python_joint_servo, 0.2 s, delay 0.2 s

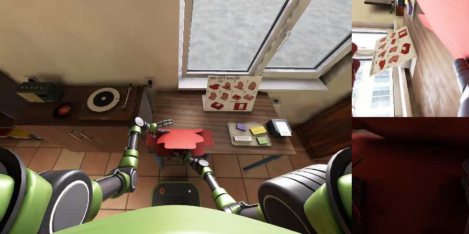R joints -16 -14 66 108 -47 -32, 437 -30 17, 90 33 -27, 36 -93 6, 126, tips 0 -75 146, 12 74 147, -12 75 146. L joints 4 7 73 40 -78 -92, 529 50 120, 18 -97 -19, -2 19 -98, 125, tips 0 68 148, 12 -74 147, -12 -74 147. Torso joints 715. Base. Head 0 58. Camera 98 0 946, 53 0 -85, 0 -100 0
right.servo_j([-0.273, -0.248, 1.146, 1.883, -0.823, -0.566])
right.gripper.move(0.126)
right.move_thumb(0.000, -0.075, 0.146)
right.move_index(0.012, 0.074, 0.147)
right.move_middle(-0.012, 0.075, 0.146)
left.servo_j([0.076, 0.121, 1.271, 0.693, -1.360, -1.610])
left.gripper.move(0.125)
left.move_thumb(0.000, 0.068, 0.148)
left.move_index(0.012, -0.074, 0.147)
left.move_middle(-0.012, -0.074, 0.147)
torso.move(0.715)
base.move(0.000, 0.000, 0.000)
head.move(0.000, 1.011)

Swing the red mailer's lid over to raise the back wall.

right.servo_j([-0.266, -0.241, 1.126, 1.854, -0.829, -0.551])
right.move_thumb(0.000, -0.079, 0.144)
right.move_middle(-0.012, 0.066, 0.149)
left.servo_j([0.040, 0.105, 1.283, 0.626, -1.346, -1.560])
left.gripper.move(0.126)
left.move_thumb(0.000, 0.084, 0.141)
torso.move(0.713)
